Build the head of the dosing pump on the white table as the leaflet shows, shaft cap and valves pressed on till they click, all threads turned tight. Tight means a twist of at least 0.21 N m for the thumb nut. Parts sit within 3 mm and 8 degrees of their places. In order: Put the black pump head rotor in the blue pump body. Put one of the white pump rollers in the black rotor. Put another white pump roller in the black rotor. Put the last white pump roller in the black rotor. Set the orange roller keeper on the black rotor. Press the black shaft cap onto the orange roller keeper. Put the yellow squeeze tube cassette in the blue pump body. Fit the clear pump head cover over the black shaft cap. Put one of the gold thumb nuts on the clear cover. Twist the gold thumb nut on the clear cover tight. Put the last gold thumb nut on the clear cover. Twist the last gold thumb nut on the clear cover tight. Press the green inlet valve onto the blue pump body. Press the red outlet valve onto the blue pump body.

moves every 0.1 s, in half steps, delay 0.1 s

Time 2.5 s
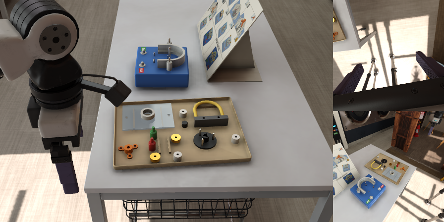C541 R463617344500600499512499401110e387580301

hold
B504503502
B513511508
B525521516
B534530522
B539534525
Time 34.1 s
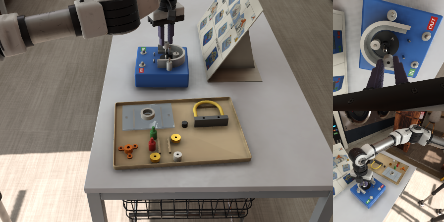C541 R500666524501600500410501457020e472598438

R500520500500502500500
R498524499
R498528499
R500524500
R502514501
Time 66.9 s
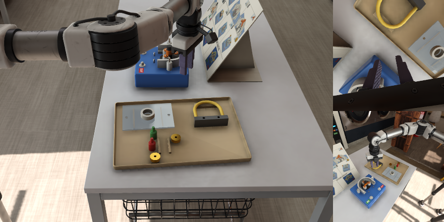C541 R517666479501600500454501411031e475597400

R535530400500450500500
R532538410500450500500
R525544425500452500500
R515542453498460499500
R509532476498472499500
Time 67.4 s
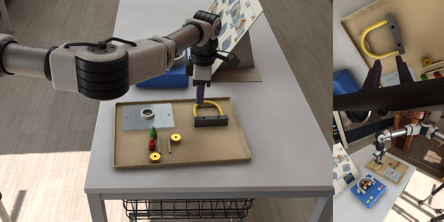C541 R525674455500600501497501400031e471603384

R504518495500486500500
hold
hold
hold
R516500493
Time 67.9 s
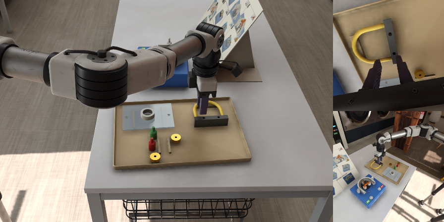C541 R526679452500600500510500401031e470605383

R535500485500502500500
R538500485
R529500490
R515500494
hold
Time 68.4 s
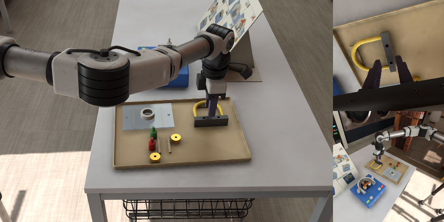C541 R533679450500600500509500400031e471606385

hold
R500516500
R500534500
R500542500
R500538500
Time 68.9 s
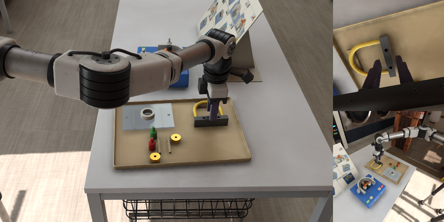C541 R534683449500600500509500400031e471607386

R500528500
R500520500
R500512500
hold
hold
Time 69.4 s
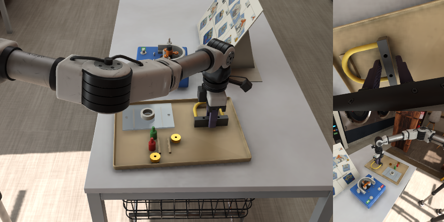C541 R534689449500600500509500400031e471611387

R500498500500500500469
hold
hold
hold
hold
hold
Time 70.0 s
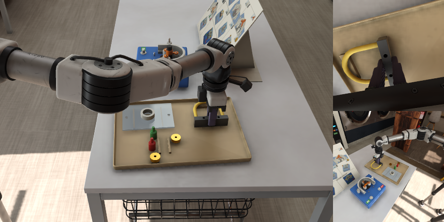C541 R534689449500600500509500400015e471611387

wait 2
R500480500
R500458500500502500500
R497428503500510500500
R494408511500518500500
R483402527499532502500
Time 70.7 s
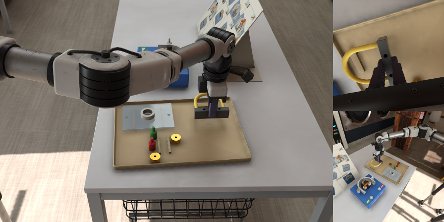C541 R533678450500600500504500400015e471607386

R472410544499544502500
R460430565500550500500
R453450578500552500500
R447472585500552500500
R444484591499552502500
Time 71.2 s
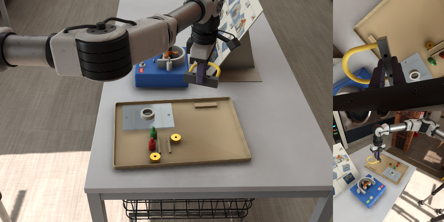C541 R524660465501600500465500407015e472595390

R444492591500552500500
R443496590500552500500
R443496590500552500500
R443496593500552500500
R443496593500552500500
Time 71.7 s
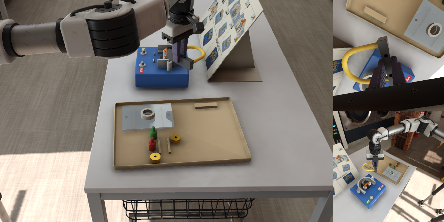C541 R509658488501600500426500432015e474591404

R441496592500552500500
R443496590500552500500
R444498588500552500500
R450510581500552500500
R460522565501550498500
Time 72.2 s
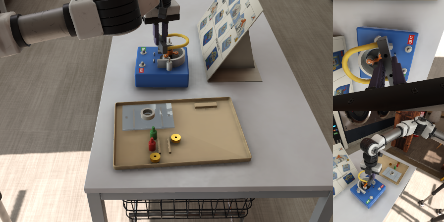C541 R494657512500600499404500473015e474590423

R475530537501542498500
R492528514500530500500
R499518502500516500500
hold
hold
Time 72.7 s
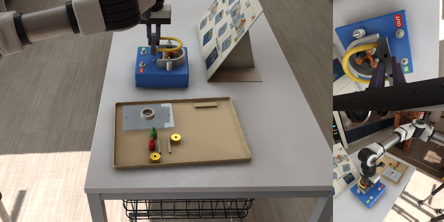C541 R490663519501600500400501500015e473592431

hold
hold
R501514498503500500500
R503528500
R501532498
R500526500
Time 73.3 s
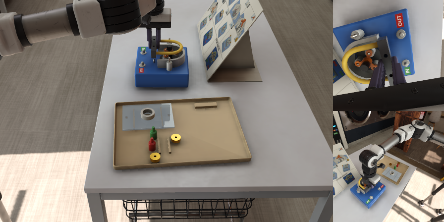C541 R490667518501600501400501500015e474593430

R500522500
R500520500
R500520500
R500518500
R499516502
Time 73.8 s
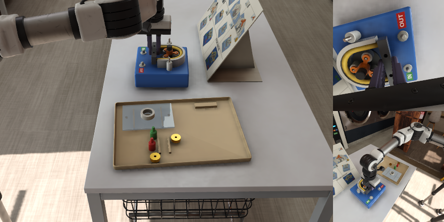C541 R490672518501600501400501500015e474596431

R499514502
R500508500
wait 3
R500500500500500500510
hold
hold
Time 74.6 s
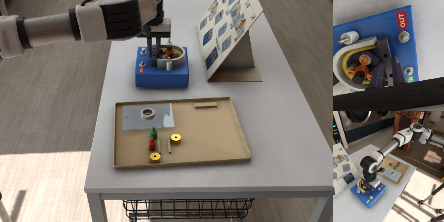C541 R490675518501600501400501500015e474598431

hold
hold
hold
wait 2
R500478500
R500454497
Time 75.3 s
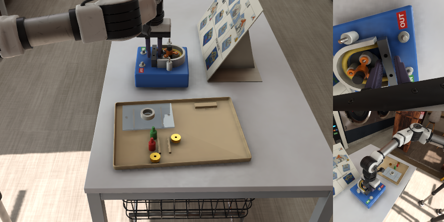C541 R490675518501600501400501500025e474598431

R499432479500498500500
R496430453500498500533
R496454419500496500500
R493488397
R492512386500496503500
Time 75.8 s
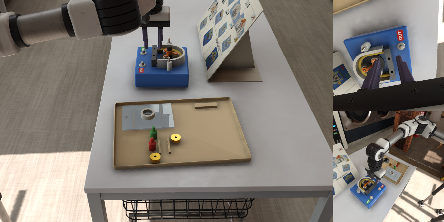C541 R489661507502600501400502498040e474589421

R492518386500494503500
R491522384
R491524384500496500500
R492528386500496500500
R492530388499494502500
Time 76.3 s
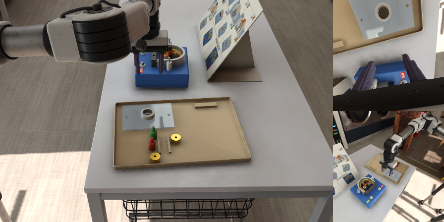C541 R487666477501600502400501494058e471587392

R492540401
R493546417499496502500
R497544446500496500500
R499534473
R499520492
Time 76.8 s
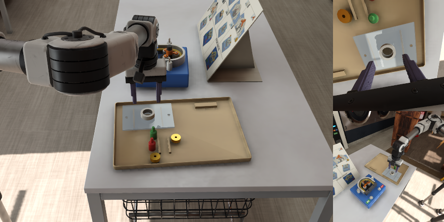C541 R486676456501600501400501490058e464590372

hold
hold
hold
R503516503497500500500
R505534504497502500500
R503542503497502500500
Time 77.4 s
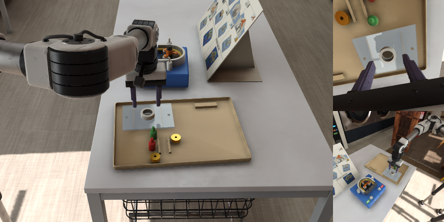C541 R486679455501600500400501490058e465592372

R500538500
R499530502
R499520502
R500510500
hold
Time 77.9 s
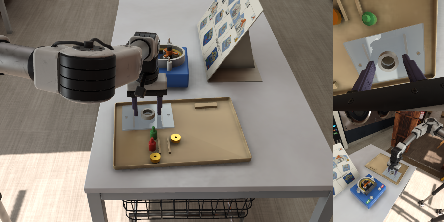C541 R487688456500600499400500491058e467596375

hold
R500500500500500500460
R500500500500500500460
R500500500500500500460
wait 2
R500500500500500500460
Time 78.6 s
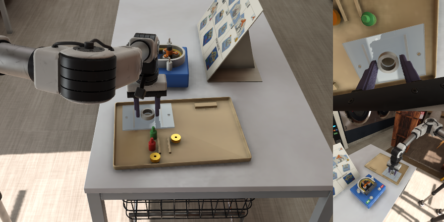C541 R487688456501600499400501491042e467597375

R500500500500500500490
R500500500500500500490
R500500500500500500490
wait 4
R500480500
R502454501500498500500
R503424505500490500500
R506406515500480500500
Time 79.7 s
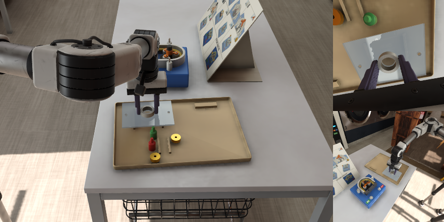C541 R487684456501600499400501491041e466594374

R511404537500462500500
R516414559500448500500
R522436582500442500500
R526456595500440500500
R527474604500440500500
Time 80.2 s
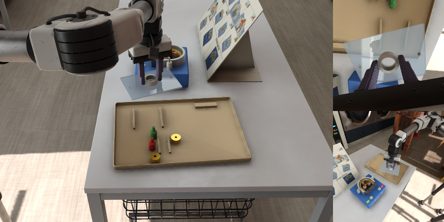C541 R490662468501600500410500457041e468585382

R527486607500440500500
R529492608500440500500
R530494606501440498500
R530492606501440498500
R528494605501440498500
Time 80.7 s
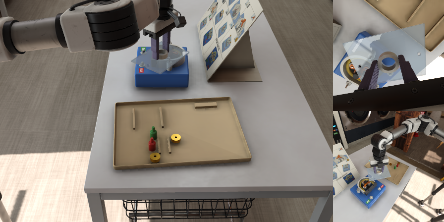C541 R497658495500600499445499416041e474589409

R526500601501440498500
R523508586501444498500
R516516554501454498500
R510522523501468498500
R505516504501484498500
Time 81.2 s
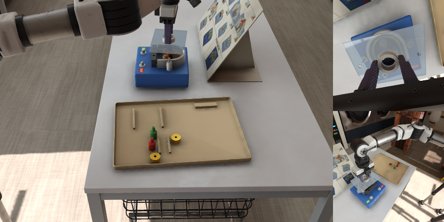C541 R502658518500600500492500400041e473595433

R500508500500494500500
hold
hold
hold
R501508498
R501518498
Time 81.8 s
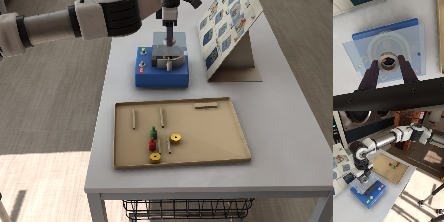C541 R503661519501600500500500400041e473596434

R501522498
R500518500
R498518499
R500522500
R500520500501500498500
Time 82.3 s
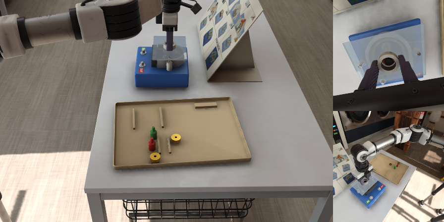C541 R503665518500600500500500400041e474599434

R500512500
hold
R500502500
hold
hold
R500502500500500500510
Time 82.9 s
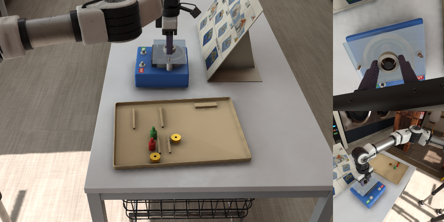C541 R503668518501600500500500400041e474600434

R500502500500500500509
hold
hold
hold
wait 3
R501480498
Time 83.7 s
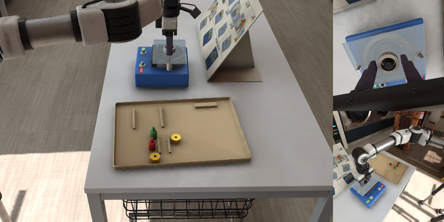C541 R503668518501600500500500400050e474600434

R502462491
R501456460
R503466426500498500492
R506484400
R507502393500496500500
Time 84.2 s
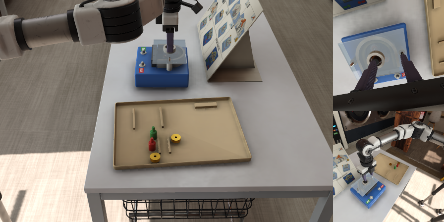C541 R504660508502600500501500400050e475595425

R505514391499496502500
R504516393500496503500
R505518391500496503500
R505518391500496500500
R504520393500496500500
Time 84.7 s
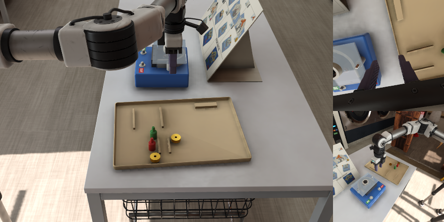C541 R505664480501600500504500400042e474595398

R504518393499496502500
R505518391499496502500
R507518393500494500500
R506524394
R503528397499496502500
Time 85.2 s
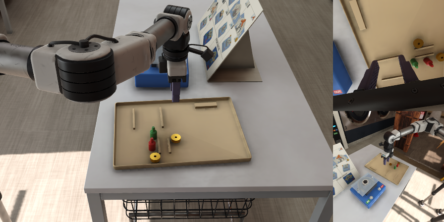C541 R507669452501600500509500400042e466595375

R503536407499496502500
R505540424500496500500
R502540453500496500500
R500532477
R501518496
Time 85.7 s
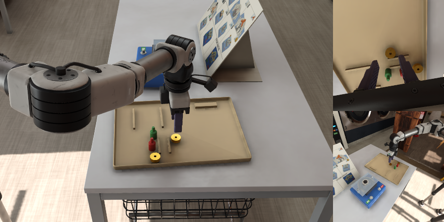C541 R507678433500600500512500401042e458599360

hold
hold
hold
R498518499
R497536497
R497544497
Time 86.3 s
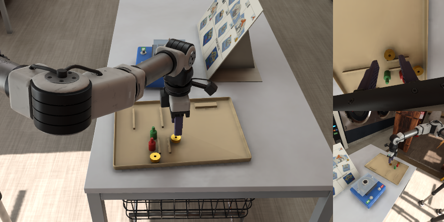C541 R508681432500600500512500401042e458601360

R498540499
R500530500
R500522500
R500512500
hold
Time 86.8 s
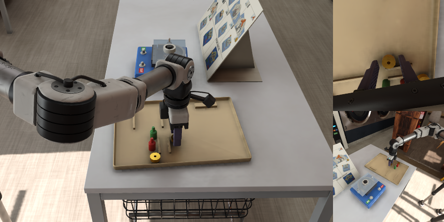C541 R507690432500600500512500401042e459605361

hold
R500500500500500500460
R500500500500500500460
R500500500500500500460
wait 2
R500500500500500500473
hold
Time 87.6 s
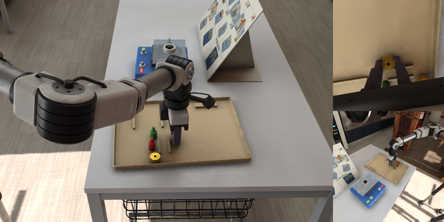C541 R507691432500600500512500401025e459606361

hold
R500480500
R500458500500498500500
R500428503500494500500e493472492
R500410510500488500500e495464496
R499404530500478500500e504452511
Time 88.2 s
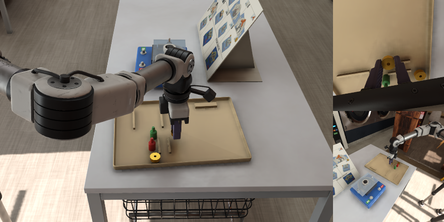C541 R507683432501600500514500401025e458602360

R498410550500470500500e514452527
R496428572500464500500e526466544
R496448587499464502500e536482560
R495470599499464502500
R494482606500464500500
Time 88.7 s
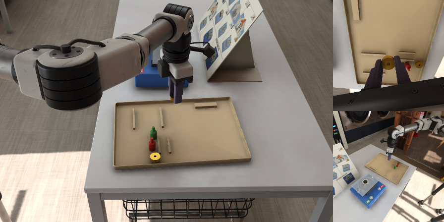C541 R506662446500600500539500408025e463593368

R493492607501464498500
R493494607501466498500
R494496606500466500500
R494496606500464500500
R494496606501464498500
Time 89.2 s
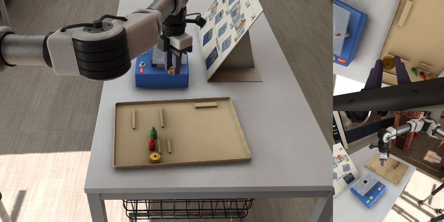C541 R505659474500600500566500425025e472593391

R494496606501464498500
R493502597501464498500
R495510583500466500500
R498518550500474500500
R499522520500482500500
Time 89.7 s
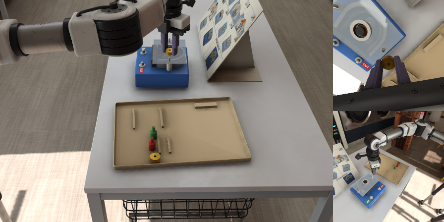C541 R503659500500600500586500450025e475596414

R500516503501490498500
hold
hold
hold
hold
R498506499500504500500
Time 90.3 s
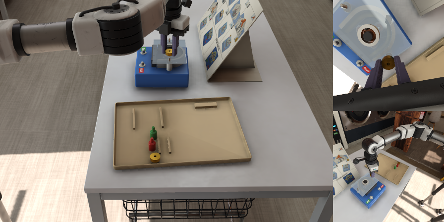C541 R503662503501600500590499457025e476598417

R500514497500510500500
R500518497
R500516500
R500512500
R500510500
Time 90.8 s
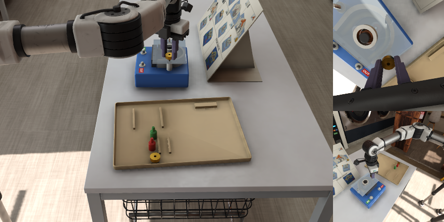C541 R503666502501600500589499453025e476599416

hold
hold
R500502500500546500500
R500502500500594500500
R500502500500616500500
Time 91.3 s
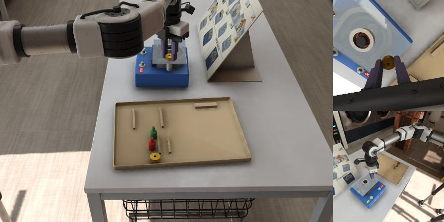C541 R503667502501600500577499436025e476599417

R500502500500616500500
R500502500500616500500
R500502500500616500500
R500502500500616500500
R500502500500616500500
